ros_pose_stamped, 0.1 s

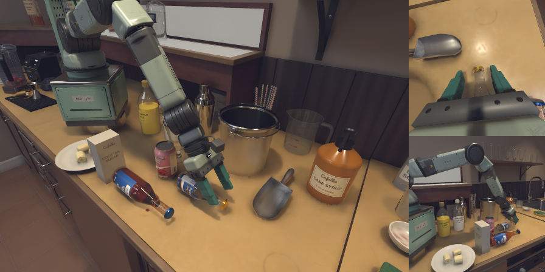R 462 -534 59, 42 -39 -82, -68 -73 0, 60. Camera 373 -945 488, 9 85 -52, 100 -9 2
pose: {position: {x: 0.4619, y: -0.5342, z: 0.0591}, orientation: {x: 0.886, y: -0.351, z: 0.280, w: 0.111}}
gripper: {position: 0.0598}

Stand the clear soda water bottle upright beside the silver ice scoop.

pose: {position: {x: 0.4711, y: -0.5436, z: 0.0401}, orientation: {x: 0.886, y: -0.351, z: 0.280, w: 0.111}}
